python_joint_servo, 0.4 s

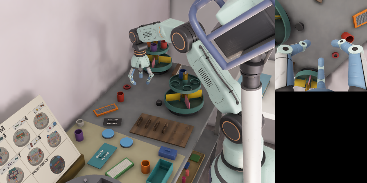R joints 34 33 74 6 65 -26, 475 -319 132, -1 0 -100, 99 -17 -1, 59, tips 0 -38 147, 32 19 147, -33 19 146. Torso joints 222. Base. Camera -8 947 1025, 30 -76 -58, -94 -35 -3
arm.servo_j([0.585, 0.582, 1.295, 0.099, 1.131, -0.451])
arm.gripper.move(0.059)
arm.move_thumb(0.000, -0.038, 0.147)
arm.move_index(0.032, 0.019, 0.147)
arm.move_middle(-0.033, 0.019, 0.146)
torso.move(0.222)
base.move(0.000, 0.000, 0.000)

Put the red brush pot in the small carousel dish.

arm.servo_j([0.478, 0.801, 1.000, 0.084, 1.190, -0.334])
arm.gripper.move(0.060)
arm.move_index(0.033, 0.019, 0.147)
arm.move_middle(-0.033, 0.020, 0.146)
